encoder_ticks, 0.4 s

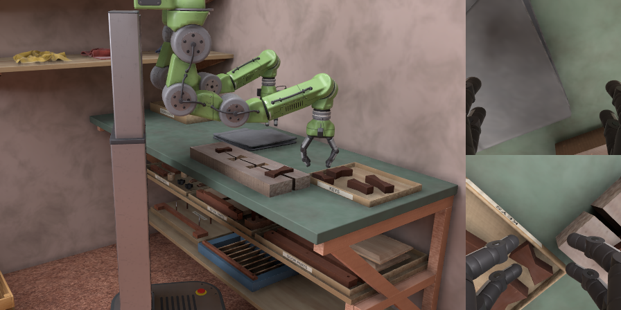R joints -2 -13 76 46 126 140 -34, 510 -184 918, 0 0 -100, -95 32 0, 50, tips 18 -33 146, 18 33 147, -18 33 147, -18 -33 147. L joints 20 -21 86 48 59 -147 129, 460 337 948, 0 0 -100, 0 -100 0, 126, tips 18 74 147, 18 -74 147, -18 -74 147, -18 74 147. Torso joints 728. Base. Camera -53 -1697 1425, 17 94 -29, 99 -17 1
2027,1905,2909,2570,3478,3645,1667,50,18,-33,146,18,33,147,-18,33,147,-18,-33,147,2277,1806,3027,2589,2724,375,3518,126,18,74,147,18,-74,147,-18,-74,147,-18,74,147,728,0,0,2048

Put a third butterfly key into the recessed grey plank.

2060,2086,2811,2448,3537,3565,1504,50,18,-32,146,18,33,147,-18,33,147,-18,-33,147,2278,1805,3028,2589,2724,374,3519,126,18,74,147,18,-74,147,-18,-74,147,-18,74,147,727,0,0,2048
